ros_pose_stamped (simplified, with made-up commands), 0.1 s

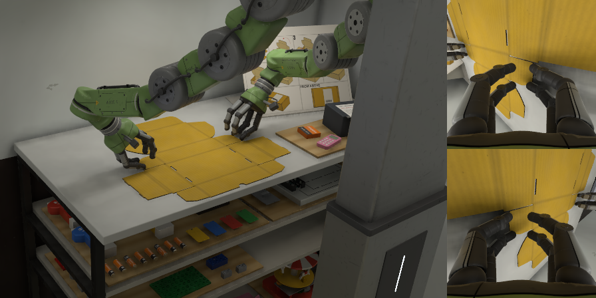R 567 -162 28, -2 64 -77, -1 77 64, 24, tips 19 -22 148, 18 18 146, -18 18 146, -18 -18 147. L 563 171 27, 0 -64 -77, -1 77 -64, 21, tips 18 20 147, 18 -17 146, -18 -17 146, -18 17 146. Base. Camera -706 965 826, 68 -58 -45, -62 -78 8
right_pose: {position: {x: 0.5670, y: -0.1620, z: 0.0278}, orientation: {x: 0.010, y: -0.940, z: -0.341, w: 0.006}}
right_gripper: {position: 0.0240}
right_thumb: {thumb_x: 0.0186, thumb_y: -0.0220, thumb_z: 0.1476}
right_index: {index_x: 0.0184, index_y: 0.0181, index_z: 0.1465}
right_middle: {middle_x: -0.0184, middle_y: 0.0180, middle_z: 0.1465}
right_ring: {ring_x: -0.0184, ring_y: -0.0183, ring_z: 0.1466}
left_pose: {position: {x: 0.5628, y: 0.1711, z: 0.0266}, orientation: {x: 0.004, y: -0.940, z: 0.341, w: 0.001}}
left_gripper: {position: 0.0215}
left_thumb: {thumb_x: 0.0181, thumb_y: 0.0201, thumb_z: 0.1471}
left_index: {index_x: 0.0184, index_y: -0.0173, index_z: 0.1465}
left_middle: {middle_x: -0.0184, middle_y: -0.0173, middle_z: 0.1465}
left_ring: {ring_x: -0.0184, ring_y: 0.0169, ring_z: 0.1463}
base: {forward: 0.0000, left: 0.0000, turn_left: 0.000}

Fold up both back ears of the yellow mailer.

right_pose: {position: {x: 0.5675, y: -0.1581, z: 0.0325}, orientation: {x: 0.007, y: -0.934, z: -0.356, w: 0.003}}
right_gripper: {position: 0.0106}
right_thumb: {thumb_x: 0.0186, thumb_y: -0.0187, thumb_z: 0.1470}
right_index: {index_x: 0.0184, index_y: 0.0183, index_z: 0.1466}
right_middle: {middle_x: -0.0184, middle_y: 0.0183, middle_z: 0.1466}
right_ring: {ring_x: -0.0184, ring_y: -0.0185, ring_z: 0.1466}
left_pose: {position: {x: 0.5636, y: 0.1690, z: 0.0322}, orientation: {x: 0.008, y: -0.934, z: 0.358, w: 0.000}}
left_gripper: {position: 0.0083}
left_thumb: {thumb_x: 0.0181, thumb_y: 0.0172, thumb_z: 0.1471}
left_index: {index_x: 0.0184, index_y: -0.0181, index_z: 0.1468}
left_middle: {middle_x: -0.0184, middle_y: -0.0181, middle_z: 0.1468}
left_ring: {ring_x: -0.0184, ring_y: 0.0177, ring_z: 0.1468}
base: {forward: 0.0002, left: -0.0001, turn_left: 0.000}
